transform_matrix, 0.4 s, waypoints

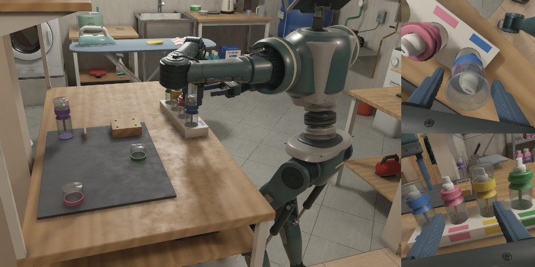R 422 104 125, 38 92 -8, 92 -39 -1, 70. L 352 272 144, 1 0 -100, -100 -2 -1, 68. Base. Camera -602 1170 639, 64 -63 -44, -69 -72 3
right matrix: 0.036 0.922 0.385 0.422 0.067 -0.387 0.920 0.104 0.997 -0.008 -0.076 0.125; gripper: 0.070
left matrix: 0.022 -1.000 0.008 0.352 -1.000 -0.022 -0.003 0.272 0.003 -0.008 -1.000 0.144; gripper: 0.068
base: 0.000 0.000 0.000

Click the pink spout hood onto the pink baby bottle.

right matrix: 0.036 0.922 0.385 0.422 0.067 -0.386 0.920 0.104 0.997 -0.008 -0.076 0.125
left matrix: 0.092 -0.996 0.006 0.349 -0.996 -0.092 -0.011 0.287 0.012 -0.005 -1.000 0.195
